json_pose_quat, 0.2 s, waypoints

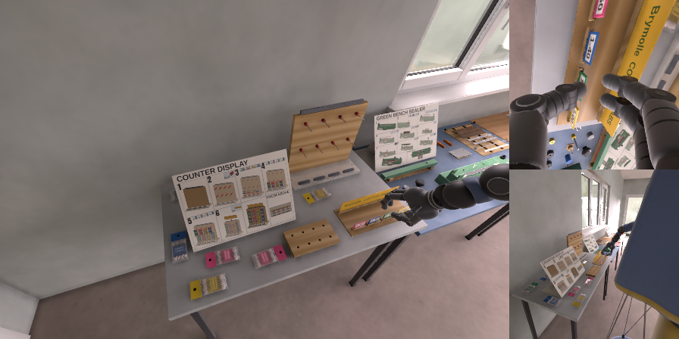R 606 -578 868, 45 12 -89, 79 41 45, 19, tips 0 -22 177, 15 20 178, -15 20 178. Base. Camera 134 -17 1596, 71 -5 -70, -8 -100 -1
{"arm": {"position": [0.606, -0.578, 0.868], "rotation": [0.162, 0.516, 0.823, 0.173], "gripper": 0.019, "thumb": [0.000, -0.022, 0.177], "index": [0.015, 0.020, 0.178], "middle": [-0.015, 0.020, 0.178]}, "base": [0.000, 0.000, 0.000]}

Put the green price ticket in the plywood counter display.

{"arm": {"position": [0.604, -0.594, 0.856], "rotation": [0.172, 0.581, 0.767, 0.211]}}
